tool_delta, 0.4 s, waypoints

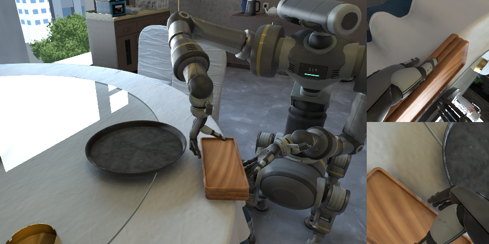R 91 490 777, 64 76 -5, -76 64 2, 81, tips 13 -11 103, 18 88 105, 4 90 105, -10 90 102, -24 88 86. L 212 517 784, -92 -39 -11, 35 -90 25, 41, tips 58 -73 73, 29 -122 79, 5 -132 81, -19 -125 78, -41 -104 69. Camera 553, 0 46 89, 100 -1 0

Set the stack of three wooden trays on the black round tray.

R498525533500500500500t500500500i500501500m500499500r500500500 L497496506500500500501t499500500i500499499m500500500r500500500l500500500
